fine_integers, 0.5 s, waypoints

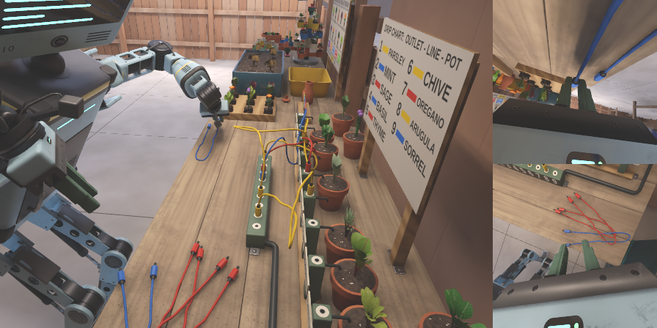R 402 -344 1066, 39 25 -89, 55 -83 1, 27. L 443 526 848, 3 68 -73, -99 -7 -11, 13. Base. Camera 691 -724 1370, -9 86 -50, 99 11 2
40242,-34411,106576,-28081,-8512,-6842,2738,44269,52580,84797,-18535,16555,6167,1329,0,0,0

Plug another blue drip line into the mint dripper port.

40264,-34396,106562,-28083,-8514,-6836,2738,50212,51386,90285,-21590,12880,964,0,0,16,2
